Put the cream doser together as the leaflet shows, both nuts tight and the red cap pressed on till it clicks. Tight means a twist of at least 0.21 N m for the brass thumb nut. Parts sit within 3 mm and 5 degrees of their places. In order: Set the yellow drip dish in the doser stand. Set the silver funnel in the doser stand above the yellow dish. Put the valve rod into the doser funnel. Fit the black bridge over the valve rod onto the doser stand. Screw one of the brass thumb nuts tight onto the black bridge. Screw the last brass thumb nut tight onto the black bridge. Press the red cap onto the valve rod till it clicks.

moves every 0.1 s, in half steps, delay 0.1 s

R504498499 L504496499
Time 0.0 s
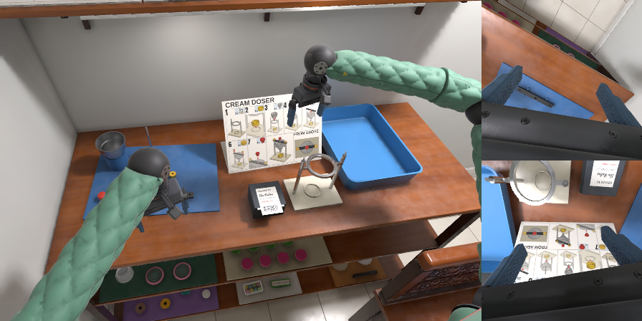C549 R554666445500600500411500454110e678627419 L450680357500600500411500454110e414644237

R509496496
R519492494
R537484489
R558476481
R577468476 L504496497
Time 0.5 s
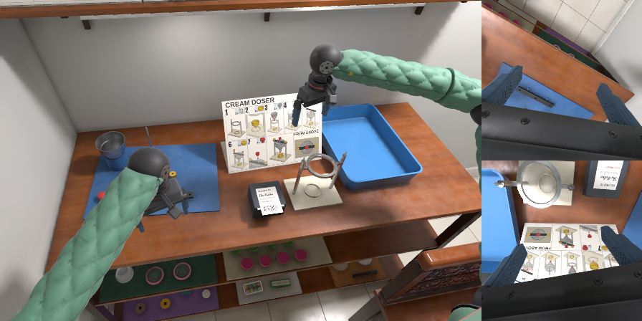C549 R560664444500600500411500454110e681627418 L450680357500600500411500454110e414644237

R589464473e566500482
R593462473e569498477
R592462471
R592464471
R593464473
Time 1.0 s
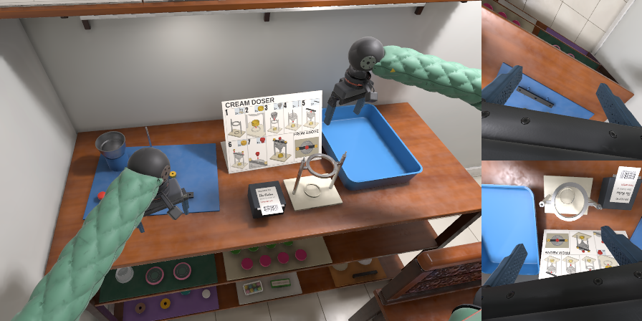C549 R583655436500600500411500454110e702627412 L450680356500600500411500454110e414644236

R595462472
R596462470e567508467
R596462470
R594462470
R589464473
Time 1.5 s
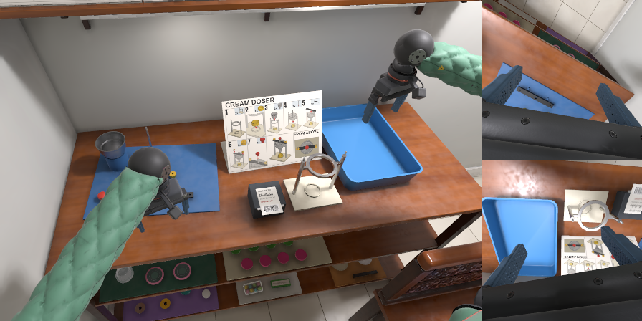C549 R608645429500600500411500454110e723630402 L450680356500600500411500454110e414644237

R579468477
R558476481
R538484487
R519490492
R507494497
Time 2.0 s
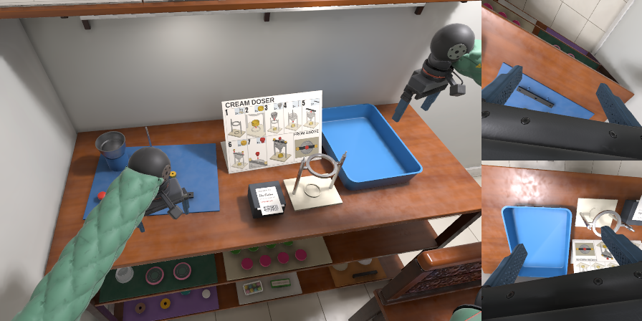C549 R624639424500600500411500454110e736635395 L450680357500600500411500454110e414644237

R502496498 L500498498
hold
hold
hold
R501496496e496494501
R503494495
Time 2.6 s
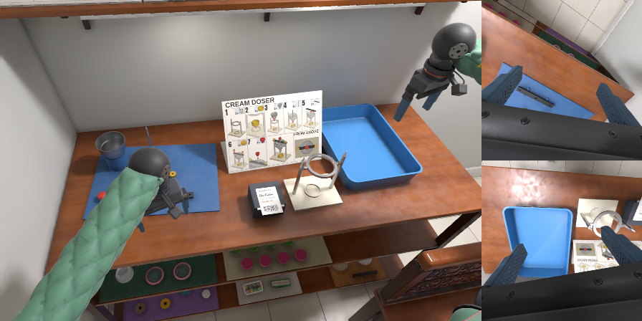C549 R625639424500600500411500454110e736635395 L450680357500600500411500454110e414644237

hold
hold
hold
R500494498 L502494498
R501484496e493488505 L502484498e500486510
R501472496e495474505 L502472498e500472510
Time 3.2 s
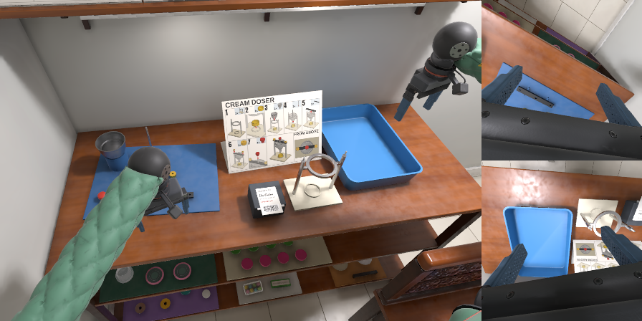C549 R625638424500600500411500454110e736634394 L450680357500600500411500454110e414644237

R501460496e493462505 L502460498e500462512
R502450498e489460508 L502450498e500460512
R502452498e491460508 L500452498e500460512
R500454498e491458508 L500454498e500460512
R500458498e493460505 L502458498e500460512
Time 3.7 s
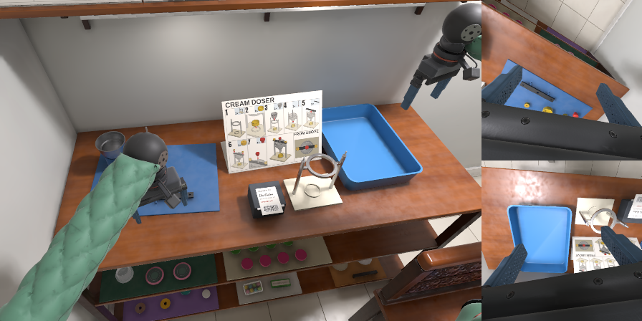C549 R625627424500600500411500454110e736625394 L450669357500600500411500454110e414634237

R502460498e493462505 L502460498e500462512
R502462498e495464505 L502462498e500464512
R502464498e493466507 L502464498e500464510
R502462498e493464507 L502460498e500462512
R502458498e493460505 L500456498e500460512
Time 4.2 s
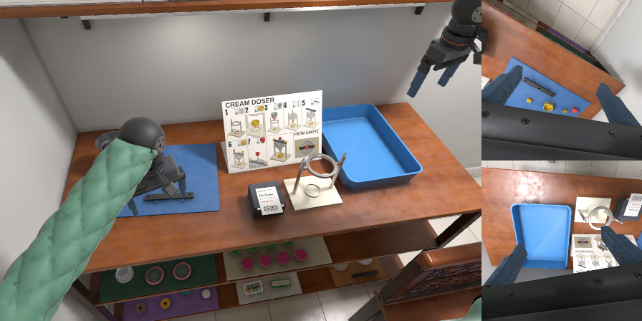C549 R625617424500600500411500454110e736615394 L450658357500600500411500454110e414624237

R501458496e493460505 L500458498e500462512
R501462496e493464507 L502464498e500464512
R500460498e493462507 L502460498e500462512
R500460498e493460505 L502458498e500460512
R502466498e495464505 L502466498e500464510
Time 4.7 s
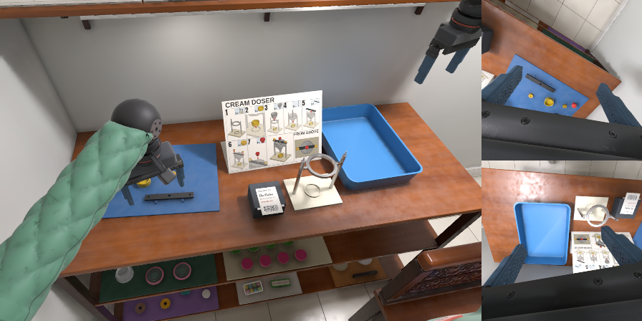C549 R625606424500600500411500454110e736604394 L450648357500600500411500454110e414613237

R502478498e497474505 L502478498e498472511
hold
hold
hold
hold
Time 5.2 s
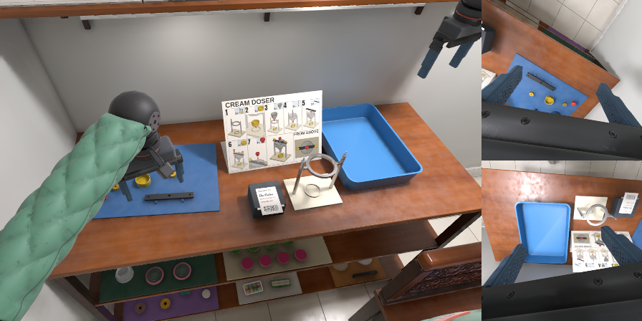C549 R625603424500600500411500454110e737599394 L450645357500600500411500454110e414608237

hold
B501500500
B504501499
L500498498 B510502498
B516503497
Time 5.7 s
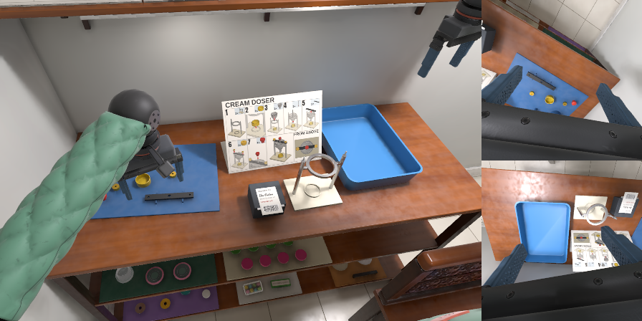C549 R625602424500600500411500455110e736598394 L450644358500600500411500454110e413608238

R496500503 B521504497
B526505496
B530505495
B533505494
B534506494
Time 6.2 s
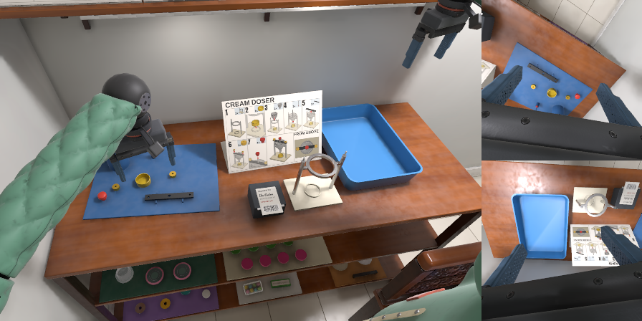C549 R619603434500600500410500456110e730598403 L443645370500600500410500456110e406608251

B535507494
B535506494
B535506494
B531506495
B528505496
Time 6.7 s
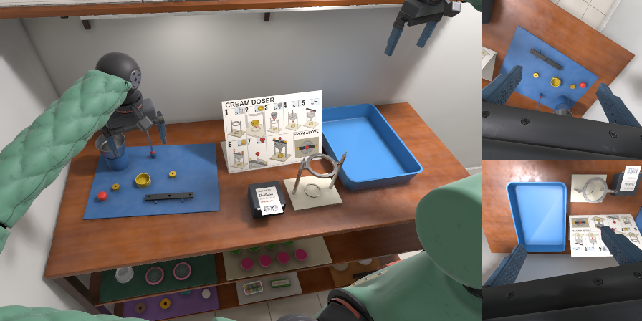C549 R612603450500600500409500458110e723598415 L434645390500600500409500458110e394608270

B524504496
B518503497
B513502498
hold
hold
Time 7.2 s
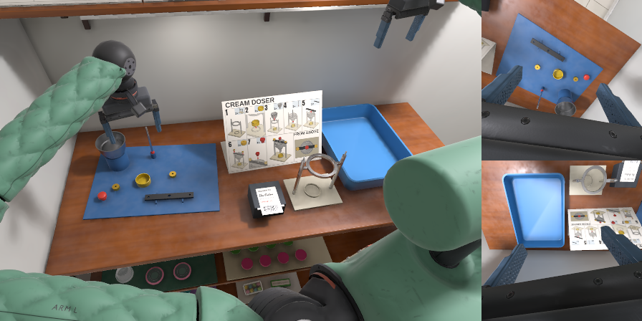C549 R608603458500600500409500459110e718598422 L430644401500600500409500459110e388608282

hold
hold
hold
L498502502500500500470
L498508502
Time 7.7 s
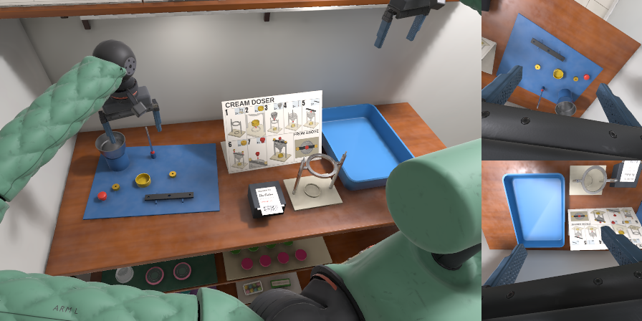C549 R608603458500600500409500459110e718598423 L430644400500600500409500459110e387608282

L497518505504500501500
L492538512507502503500
L485558519509502504500
L480574526513502506500e496524511
L479584530515502505500e496526511
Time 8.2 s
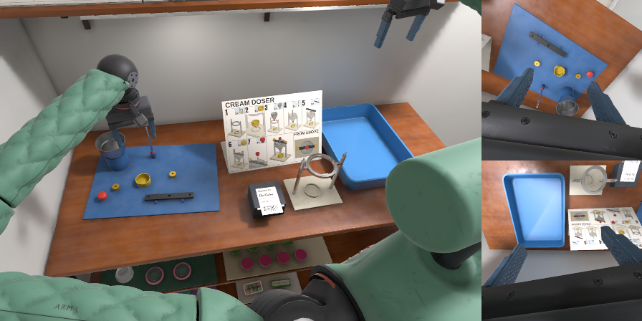C549 R608603458500600500409500459110e718598423 L427655404498600505408500460080e387611283

L478588533516502507500e494532511
L478592533516502507500e494534513
L480588532515502505500e497528519
L480588532515502505500e498528521
L480588532516502507500
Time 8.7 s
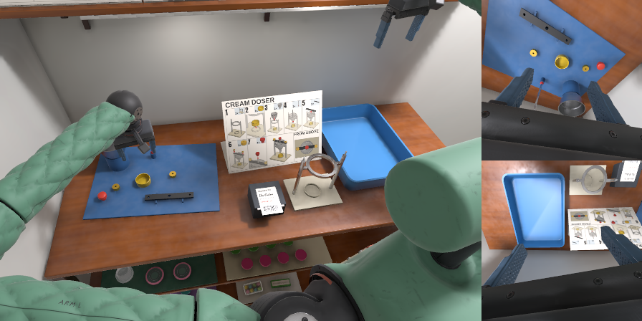C549 R608603458500600500409500459110e718598423 L421680414493598518408500462080e385619283

L480586532516502507500
L478588533515502505500
L478588533517502505500e498532525
L480586532518502507500e499530527
L480586532516502507500e502530532
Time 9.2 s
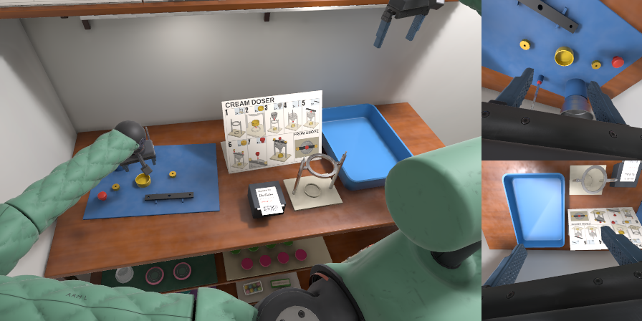C549 R608603458500600500409500459110e718598423 L415705423488594532407500464080e385628287

L480588532515504505500e503534538
Re490504510 L480586534515504505500e503540536
L479574530515502505500e503534536
L484566523513500504500
L489546516509500504500
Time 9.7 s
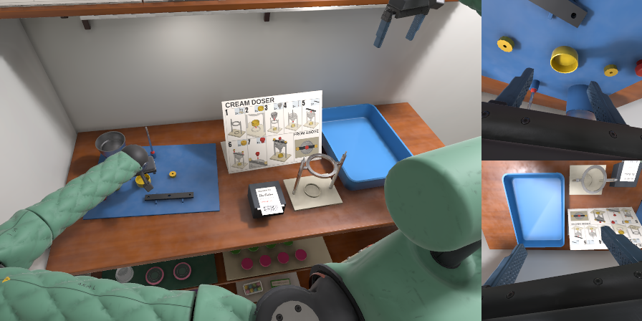C549 R608602459500600500409500459110e718599423 L410726432485589543406500466080e385636293

L494524509507502503500
L497510505
hold
hold
L502496498
hold
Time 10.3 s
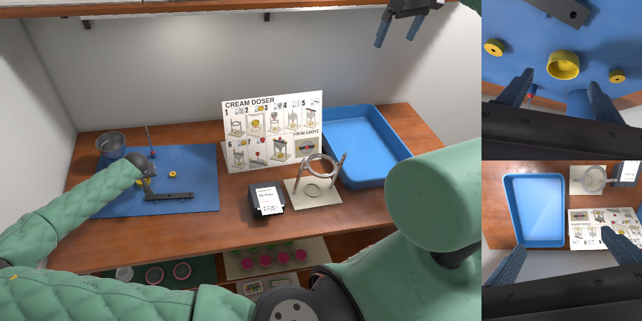C549 R608603458500600500409500459110e718599423 L408734435483587547406500467080e385640295

hold
L502496498
L502494498
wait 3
L500498500504500501500
L498500502511500504500
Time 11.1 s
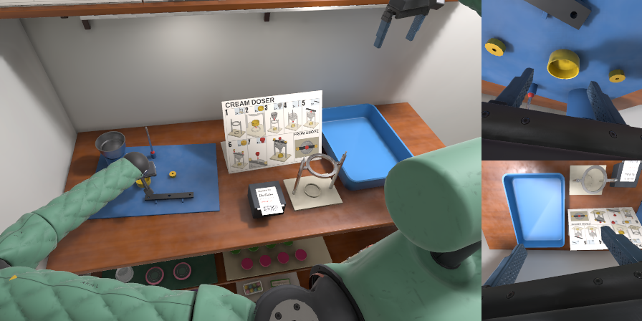C549 R608603458500600500409500459110e718599423 L409733434483587547406500467080e385640295

L496506503520498507500
L495508505526498509500
L497510507528500511500
L497510507530500511500e501534492
Re493496505 L495514507526500509500
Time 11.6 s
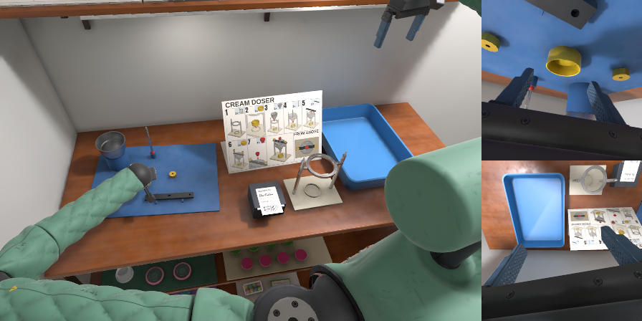C549 R608603458500600500409500459110e718599423 L408736436478575562406500466080e385646290

L497518507520500507500
L499522508511500504500
L497528507
L499520506
L498512502
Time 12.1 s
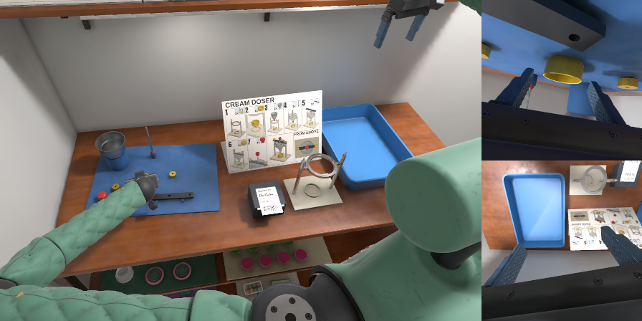C549 R608603458500600500409500459110e718598423 L407742439474564572406500466080e385652290

L500504500
L502500498502500500500
hold
L500496498500500500460
L500496500500500500460
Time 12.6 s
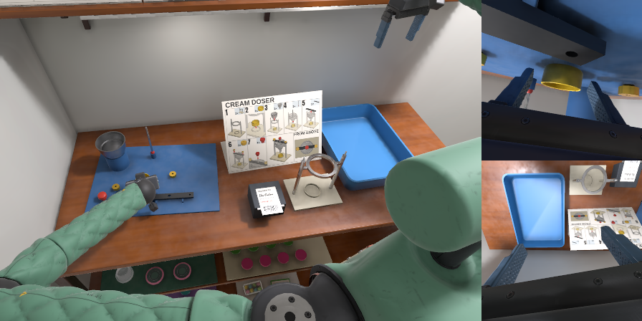C549 R608603458500600500409500459110e718598423 L406744439474564572406500466080e385654290

R502498498 L502496500500500500460
L502498498500500500460
L502496498500500500460
L500496498500500500490
L500496498500500500490
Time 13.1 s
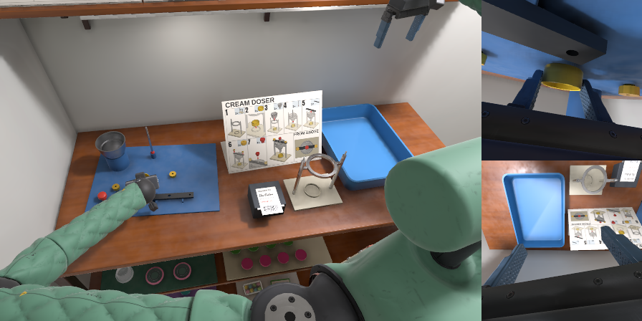C549 R608603458500600500409500459110e718598423 L406744439474564572406500466055e385654290

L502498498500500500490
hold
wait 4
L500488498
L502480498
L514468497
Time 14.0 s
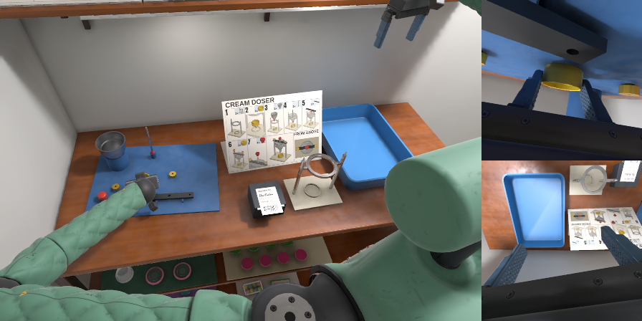C549 R608603458500600500409500459110e718598423 L406743439474564572406500466055e385654290

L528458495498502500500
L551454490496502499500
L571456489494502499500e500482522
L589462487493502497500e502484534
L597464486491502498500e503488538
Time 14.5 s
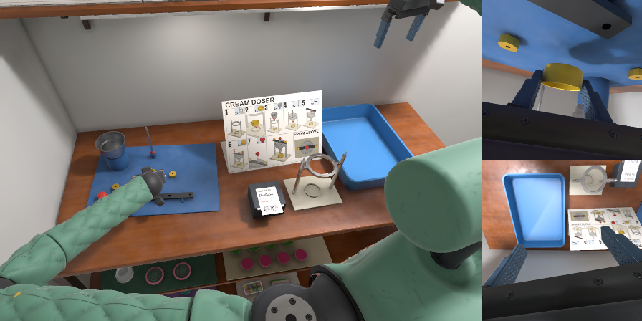C549 R608603458500600500409500459110e718599423 L417733438475566571406500467056e385650290

L601468483491504498500e503488540
L603466485491504498500
L601466483491504498500
L601466483491504498500
L601466483491502496500e512488563
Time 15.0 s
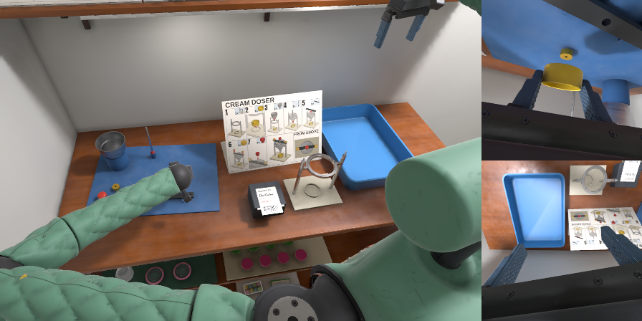C549 R608603458500600500409500459110e718599423 L444725434479572566405500470055e386646299

L599466486491502496500e512484567
L601466485491504498500e518486574
L599468484491504498500e520490574
L603464483491504498500e523486579
L601466483491504498500
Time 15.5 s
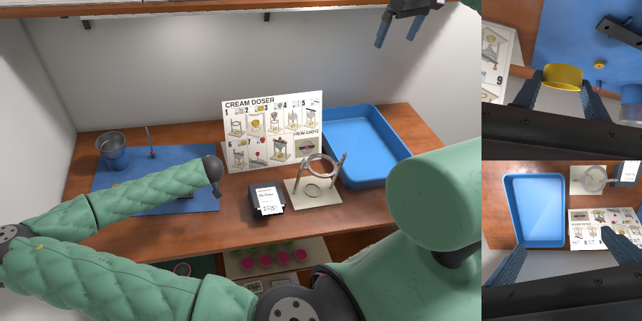C549 R608603458500600500409500459110e718598423 L468717430483577561404500473055e389643315

L599466484491502498500
L599466484491502498500e532488586
L599466484491504498500e537482587
Re491500508 L601466483491504498500e543482590
L601464483491504498500e547484589
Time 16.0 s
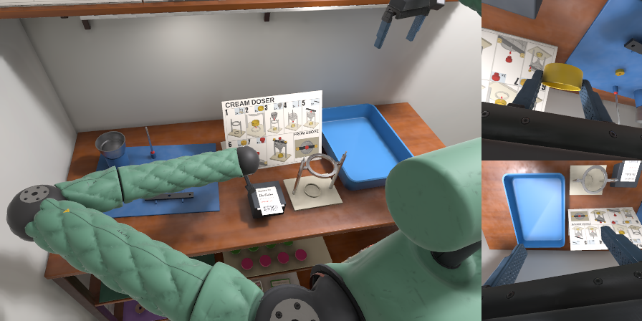C549 R608603459500600500409500459110e718599423 L498707426486583555403500476055e397639336

Re491500508 L600464481491504498500e553484590
L596466480491502498500e552486584
L600466477491502498500e563486588
L597466476491504498500e564484582
L596464472491504498500e565486577
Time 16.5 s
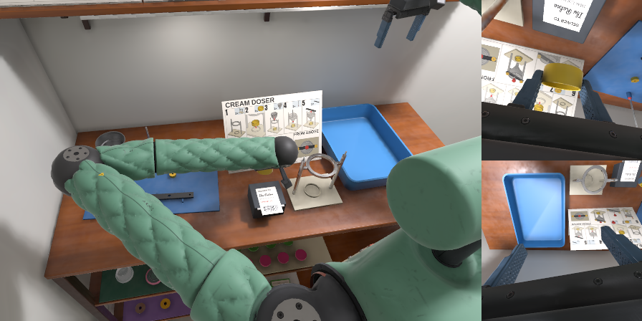C549 R608603459500600500409500459110e718598423 L525698421489587548402500478055e412633360

L594462470491504498500e567484573
L594468468491504498500e574486572
L596464470491502498500
L594466470491502498500
L596464470491504498500
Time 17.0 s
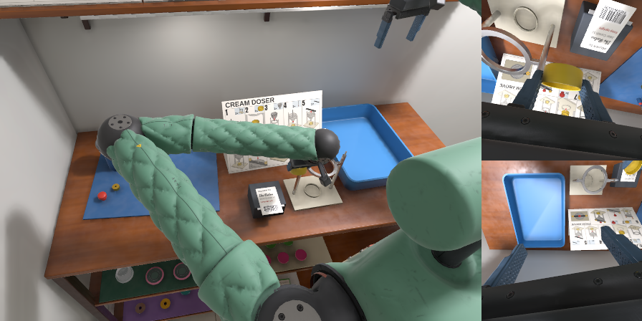C549 R608603458500600500409500459110e717599423 L552690414492591541402500481055e432628381

L594466470491504498500
L586468472491504498500e581486550
L571472475494502499500
L551478480496502499500
L530488486
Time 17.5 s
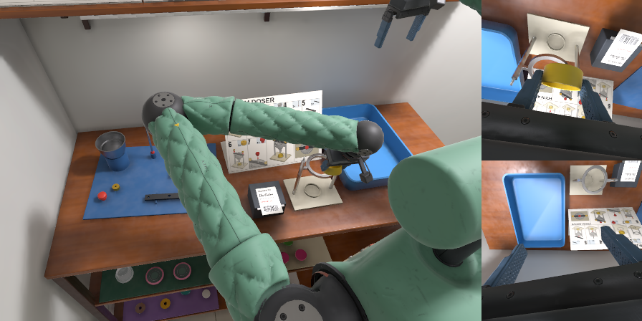C549 R608603459500600500409500459110e717598423 L576681407494594534401500484055e455623396

L513492494
hold
L497498496498500500500
L499498496
L502498498500500500500
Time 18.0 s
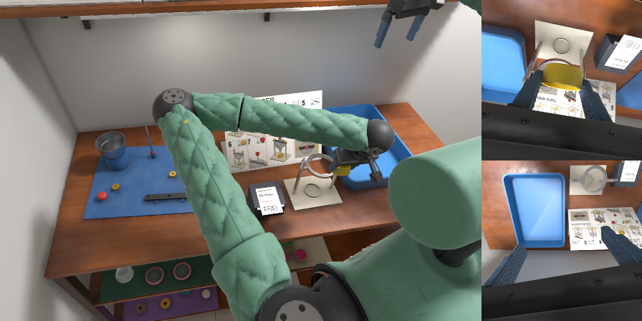C549 R608603458500600500409500459110e717598423 L580680406495594533401500485055e458623398

hold
L498510498502500500500
L496526499504500499500
L496548503506500501500
L499568504508500501500
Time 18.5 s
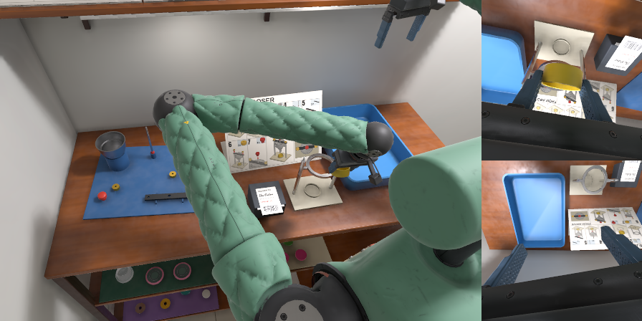C549 R608603458500600500409500459110e717598423 L580683406495594534401500485055e458624398

L499582504511498502500
L497586505511498502500e507544507
L497588505511500502500
L497584507513500502500
L498582509513500502500
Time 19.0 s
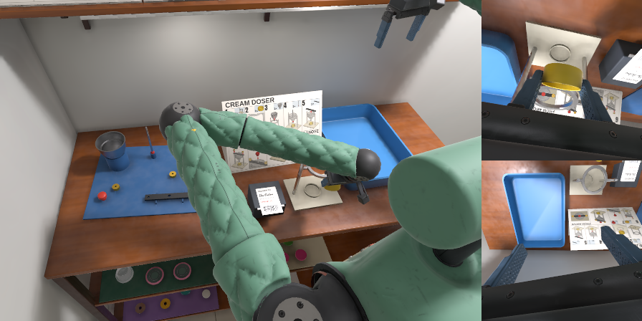C549 R608603459500600500409500459110e717598423 L580705408493591542401500484055e461636400

L497574515513500502500e507546503
L494566523514498501500e507534503
L493560530516498501500e511530502
L496554531519500503500e513528504
L496550533519500503500e513528504
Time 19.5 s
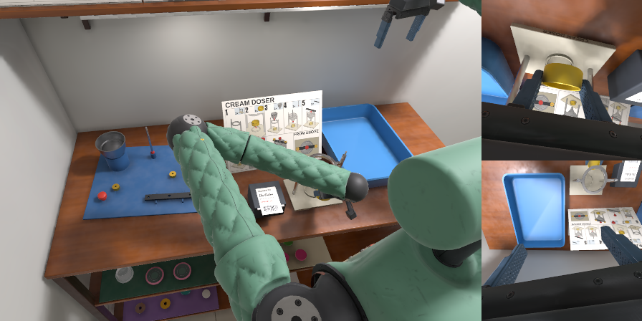C549 R608603459500600500409500459110e717598423 L579726414491584553402500483055e464647401

L494544534519500503500e515524503
L492534534519500503500
L494520532519500503500
L494514534519500505500
L494506534517500503500
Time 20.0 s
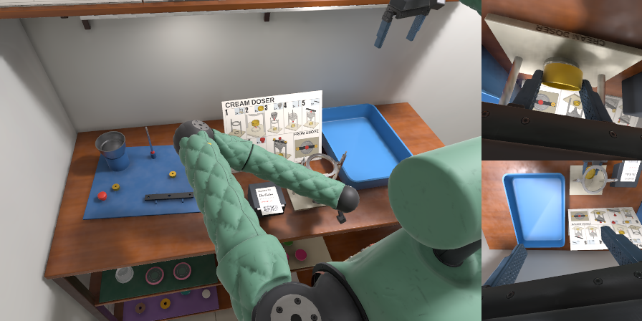C549 R608603459500600500409500459110e717598423 L577737424488574567402500482055e467652402

L494506532517500503500e511502504
L496504521513500502500e511500504
L498500513508500501500e509502502
L497498505504500501500
hold
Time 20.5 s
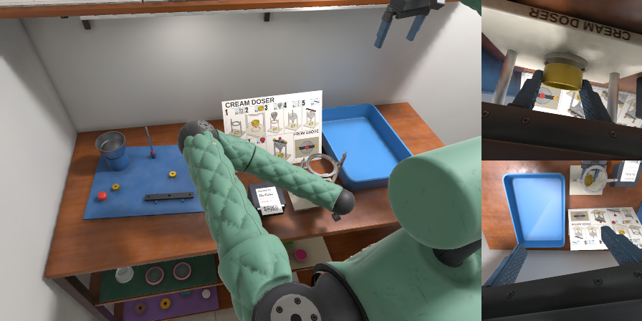C549 R608603459500600500409500459110e717598423 L576739432487564575402500482055e470652403

hold
hold
hold
L500500498
L500504498
L500508498
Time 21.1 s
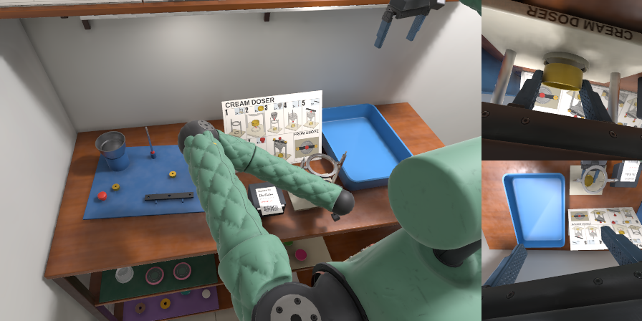C549 R608603458500600500409500459110e717598423 L576740432487564576402500483055e470653403

L499510496
L499508496
L500504498
L500500498
hold
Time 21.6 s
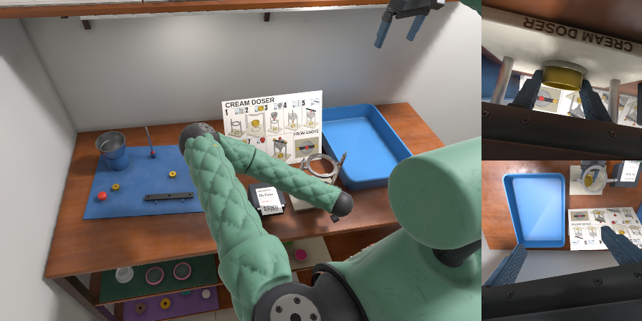C549 R608603459500600500409500459110e717598423 L576742432487564576402500483055e470655403

hold
hold
hold
L497498496
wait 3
L499498496500500500515
hold
hold
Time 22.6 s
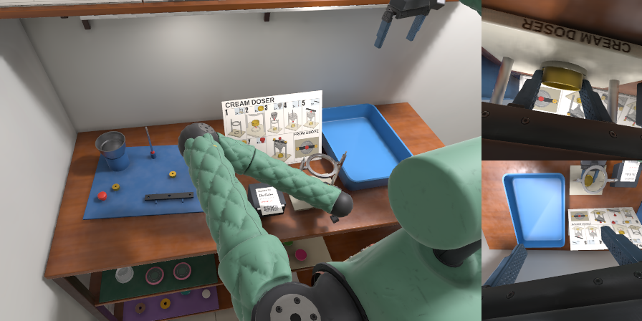C549 R608603458500600500409500459110e717598423 L576742432487564576402500483055e470655403

hold
hold
L500496498
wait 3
L500494498
L499490496e502494502
L500484490496500499500e498488500
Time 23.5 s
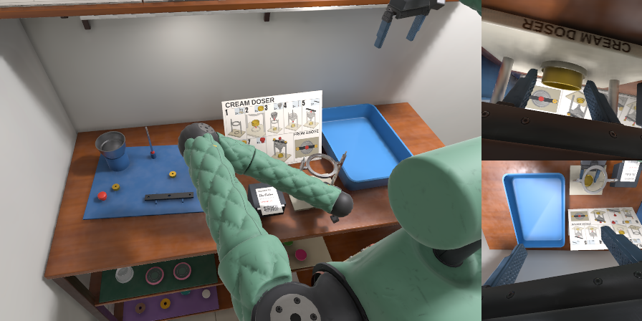C549 R608603459500600500409500459110e717598423 L576742432487564576402500483070e470655403

L502480479491500498500
L504476467485500497500
L504474455479500498500e485494495
L507466448477500496500e483488495
L508456444475500495500e485482495
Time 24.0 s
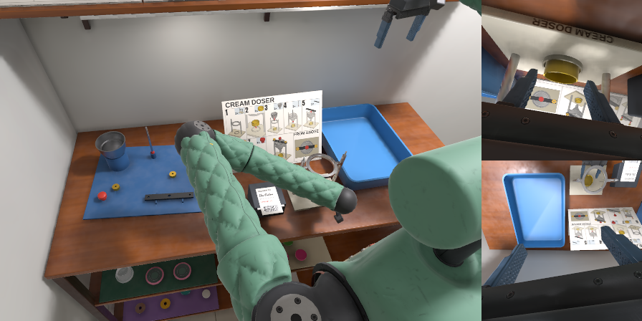C549 R608603458500600500409500459110e717598423 L577737426488572568402500483070e468652402

L508442446475500495500e483472495
L507430450475500497464
L504416457479500498500
L504410467485500497500e483456495
L500402480489500498500
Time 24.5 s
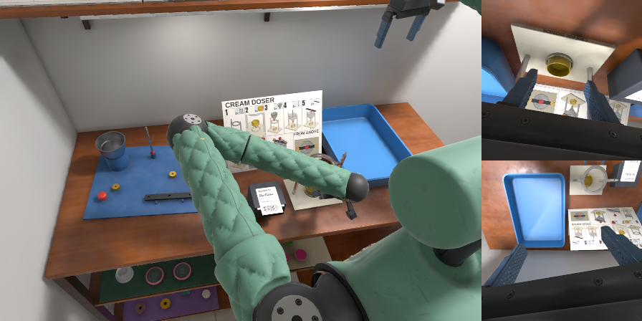C549 R608603458500600500409500459110e717598423 L579721412491586551401500483066e463644401

L492400491
L475414498498500498500
L454436506498500498500e441462468
L427462514496500499500e418474452
L410484517493500497500e399492437
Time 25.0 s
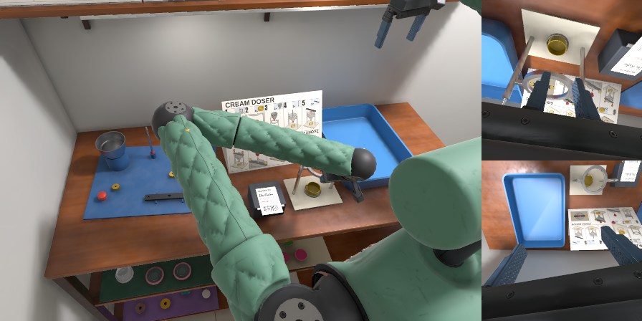C549 R608603459500600500409500459110e717598423 L576700410493588546401501483034e454631396

L398496519493500497500e393504426
L394498520495500497500e398506419
L392502520493500497500e398508413
L394500522493500497500e406506412
L392500522493500497500e416508410
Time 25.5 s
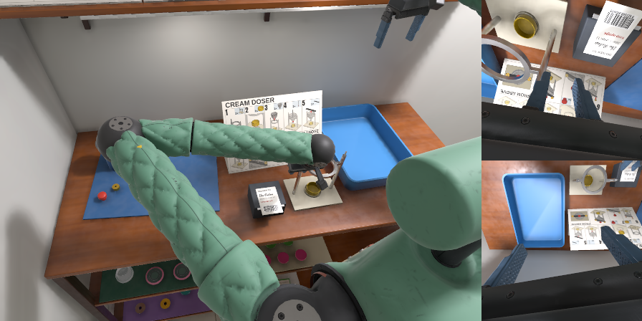C549 R608603458500600500409500459110e717598423 L550697416495591541401502483034e427630376

L392500520493500497500e422508409
L392500520493500497500e428508410
L394498520495500497500e439506414
L394500520495498497500e446508417
L392500520493498495500e455508421
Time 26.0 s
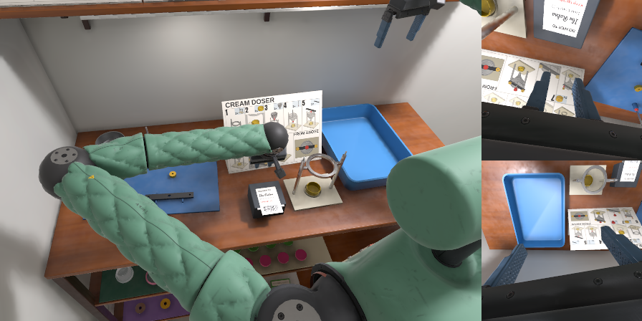C549 R608603458500600500409500459110e718598423 L521697422498594535401504484034e406630351

L392500522493500495500e459504424
R499496496 L396500519493500497500
L394500520493500497500
L394498522495500497500
L392500520495500497500
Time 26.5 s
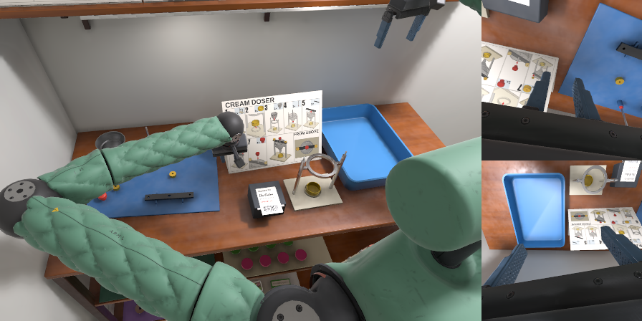C549 R608603458500600500409500459110e718598423 L492698428502596529402507483034e395631330

L392500520493498497500e484506458
L392500520493498497500e490504469
L392500520493500497500e491504471
L396500519493500497500e494508481
L392498522495498497500e495508485
